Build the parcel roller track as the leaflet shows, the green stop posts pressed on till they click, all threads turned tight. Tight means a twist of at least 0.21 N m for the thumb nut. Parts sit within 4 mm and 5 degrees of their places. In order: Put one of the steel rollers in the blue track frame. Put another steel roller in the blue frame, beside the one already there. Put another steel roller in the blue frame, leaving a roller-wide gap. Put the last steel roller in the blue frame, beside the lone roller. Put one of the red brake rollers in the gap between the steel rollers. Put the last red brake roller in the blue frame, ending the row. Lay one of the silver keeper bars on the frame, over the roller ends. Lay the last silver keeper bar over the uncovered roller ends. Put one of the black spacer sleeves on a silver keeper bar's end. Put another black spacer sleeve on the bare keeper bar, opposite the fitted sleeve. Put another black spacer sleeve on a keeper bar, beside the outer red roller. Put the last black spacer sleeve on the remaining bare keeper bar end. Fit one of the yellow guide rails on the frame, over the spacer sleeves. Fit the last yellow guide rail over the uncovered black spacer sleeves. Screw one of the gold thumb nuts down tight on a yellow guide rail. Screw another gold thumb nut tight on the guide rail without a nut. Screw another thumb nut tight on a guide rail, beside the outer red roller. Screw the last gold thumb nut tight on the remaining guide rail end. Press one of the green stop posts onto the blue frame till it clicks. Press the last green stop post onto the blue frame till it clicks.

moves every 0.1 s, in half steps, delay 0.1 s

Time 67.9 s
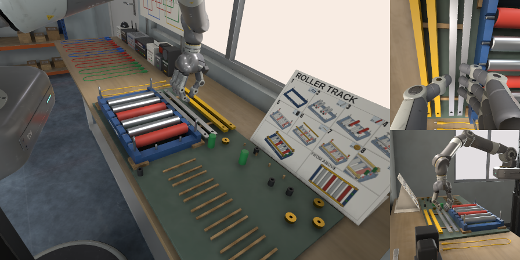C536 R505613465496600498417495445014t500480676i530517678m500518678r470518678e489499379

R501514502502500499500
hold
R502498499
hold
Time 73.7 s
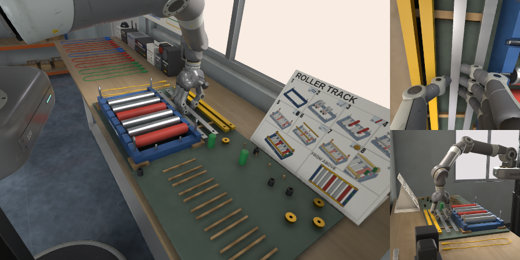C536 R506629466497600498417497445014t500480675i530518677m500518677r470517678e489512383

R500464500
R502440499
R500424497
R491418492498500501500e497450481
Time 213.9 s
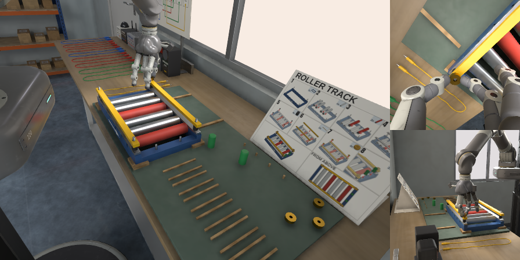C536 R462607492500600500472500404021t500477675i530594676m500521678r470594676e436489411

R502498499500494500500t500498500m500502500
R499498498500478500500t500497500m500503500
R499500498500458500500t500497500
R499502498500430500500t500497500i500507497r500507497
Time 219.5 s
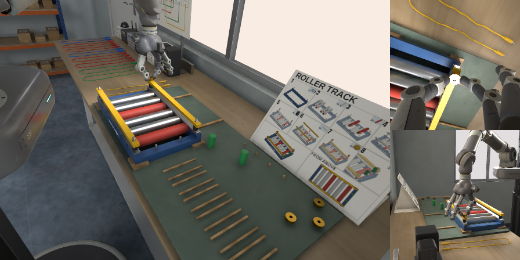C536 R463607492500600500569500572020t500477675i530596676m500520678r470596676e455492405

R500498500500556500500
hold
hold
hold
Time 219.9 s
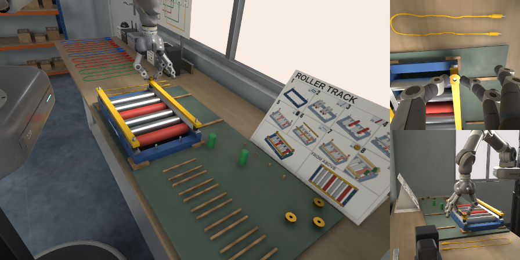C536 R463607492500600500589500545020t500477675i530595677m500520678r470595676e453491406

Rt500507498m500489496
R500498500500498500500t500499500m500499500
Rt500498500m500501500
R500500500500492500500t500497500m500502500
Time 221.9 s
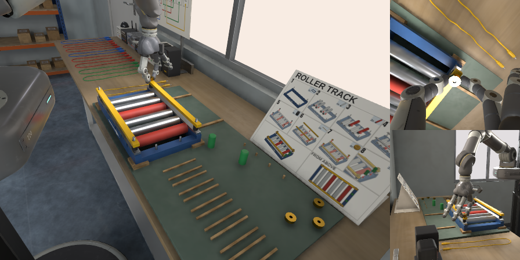C536 R463609492500600499543500590022t500476676i530619662m500521678r470621660e457494405

R502498499502540499500i500492506r500492506
R500498500502546499500t500522491i500492505r500492505
R500498500500548500500i500492505r500492505
R497498503501548502500t500522491i500493504r500492505
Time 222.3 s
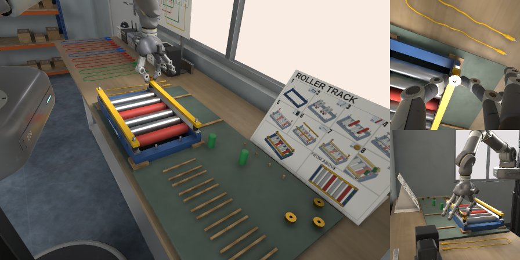C536 R463609492501600500568500574020t500476675i530609669m500519677r470610668e455493405

R497498503501548502500i500493504m500468485r500492505
R497496500500548500500i500493504r500492505
R497498500500548500500r500491504
R500498500500548500500
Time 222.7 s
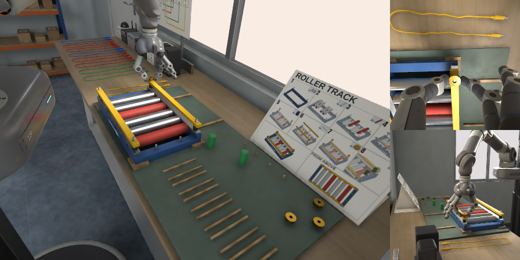C536 R463609492500600500590500544019t500477675i530601674m500519677r470601674e453492406

R500498500500548500500i500498501r500495502
R500498500500548500500
R499498498500546500500
R499498498500528500500
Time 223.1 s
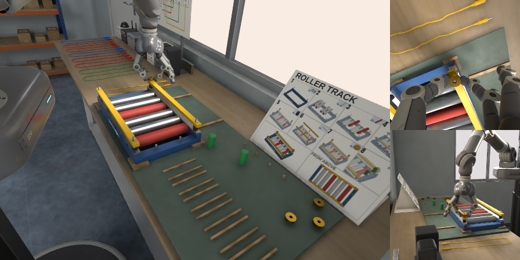C536 R463609492500600500600500510020t500477675i530599675m500520678r470595676e451491407

hold
hold
R500498500500504500500t500516494i500499500m500474489
Rt500506498m500491497
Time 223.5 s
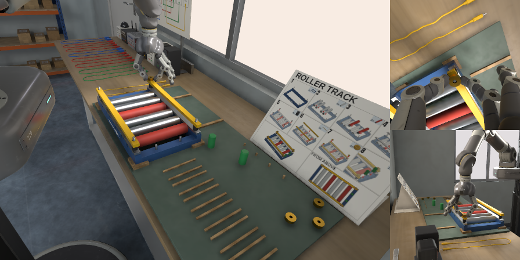C536 R463609492500600500600500502020t500477675i530599675m500520678r470595676e450491407

Rt500499500i500501500m500501500
Rt500498500i500501500m500502500
Rt500497500m500502500
Rt500496500m500503500
Rt500493500i500512492m500507500r500514493
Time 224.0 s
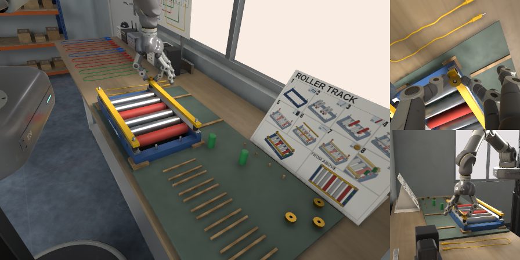C536 R463608492500600500600500501026t500474676i530599675m500523678r470595676e450491407

Rt500495500i500519488r500517491
Rt500497500i500520487m500504500r500517490
R499496498i500514490r500516489
R499482498i500507494r500513490
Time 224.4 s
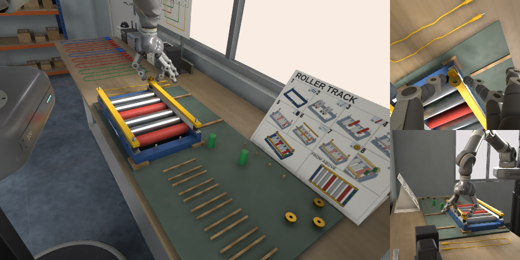C536 R463608492500600500600500500037t500469676i530617664m500529678r470610668e450491407

R502466496i500504496r500509492
R511454485i500503497r500505496e513470481
R522454471
R543466445498494501500r500501499
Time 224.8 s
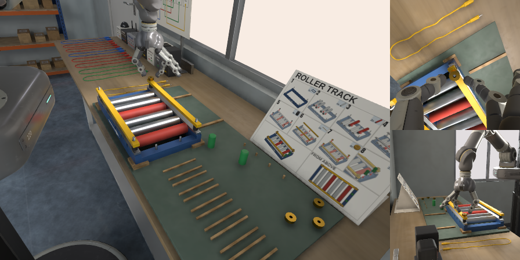C536 R463602491501600500600499500038t500468676i530623658m500529678r470623658e450487404

R559482421498488501500
R567496409500482500500r500501499
R569502405500478500500r500505496
R570506406498476501500r500505496
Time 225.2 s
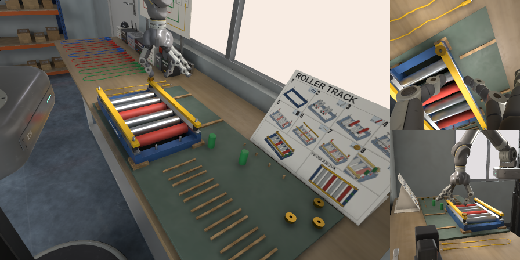C536 R475597476501600501600499509038t500468676i530624657m500529678r470621660e458475393

R570506406498476501500r500502498
R570508406498476501500
R570506406498476501500
R570506406498476501500
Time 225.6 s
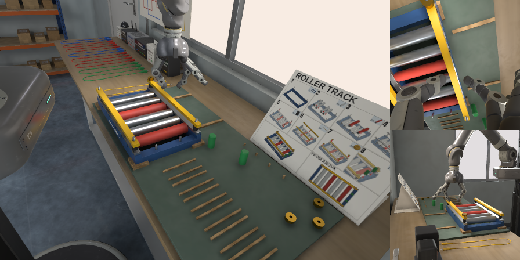C536 R489599457500600501597500525038t500468676i530624657m500529678r470624657e467469380

R570506406499476498500e539488438
R570508406499476498500
R570506406500476500500
R570506406498476501500
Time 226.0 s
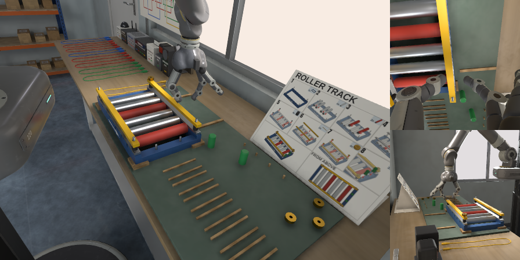C536 R504600437500600500590499544038t500468676i530624657m500529678r470623659e475466366

R569506408498476501500
R569508408500476500500
R570508406500476500500
R569508405497476500500
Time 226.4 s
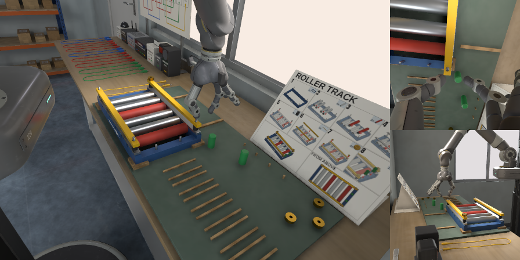C536 R522602413500600501578500562038t500468676i530624657m500529678r470623659e482465352

R569508405499476498500
R569506408500476500500
R570506406500476500500e527518435
R571506408500476500500e525522437
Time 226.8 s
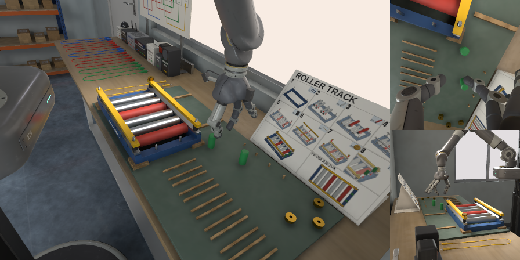C536 R537604392500600500565500576038t500468676i530624657m500529678r470623659e487467339

R570508406500476500500e523522441
R570506406499476498500e520524443
R570506406499476498500
R570508406500476500500
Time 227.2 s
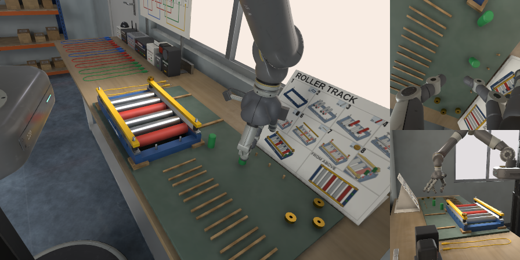C536 R553605371500600500549500587038t500468676i530624657m500529678r470623659e493472325

R570508406500476500500
R569510408499480498500
R565512413499484498500
R556520426499490498500
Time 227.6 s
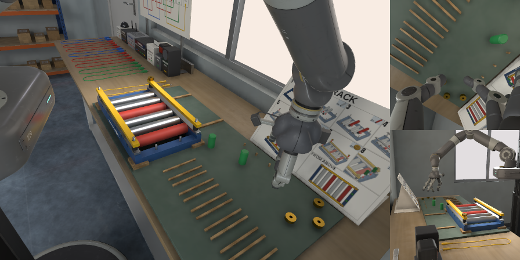C536 R568607351500600500533500594038t500468676i530624657m500529678r470623659e497480314

R540528445499496498500
R522534471
R506532492
R501518502
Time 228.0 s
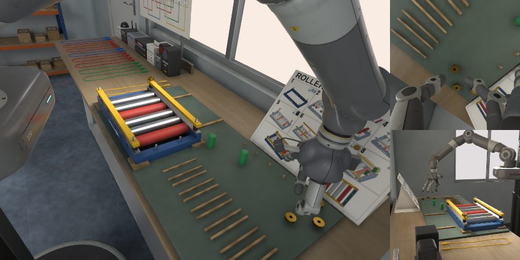C536 R577613338499600500528500596038t500468676i530624657m500529678r470623659e501489309

hold
hold
hold
R499522498500498500500
